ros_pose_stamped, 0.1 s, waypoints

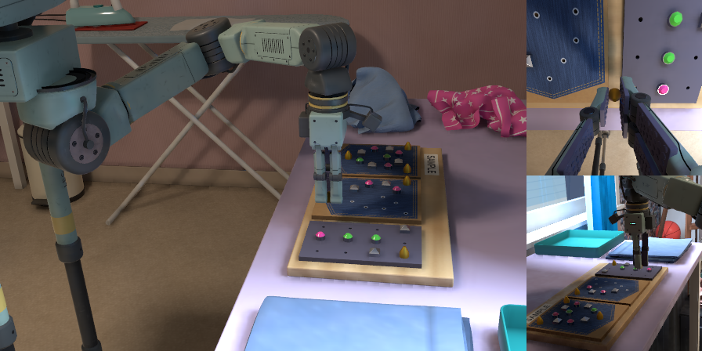R 673 31 80, 0 -1 -100, -3 -100 1, 13. Camera 761 -971 556, -18 90 -40, 98 17 -6
pose: {position: {x: 0.6728, y: 0.0305, z: 0.0802}, orientation: {x: 1.000, y: -0.017, z: -0.001, w: 0.004}}
gripper: {position: 0.0126}

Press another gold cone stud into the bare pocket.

pose: {position: {x: 0.6779, y: 0.0815, z: 0.0792}, orientation: {x: 1.000, y: -0.019, z: 0.007, w: -0.001}}
gripper: {position: 0.0000}
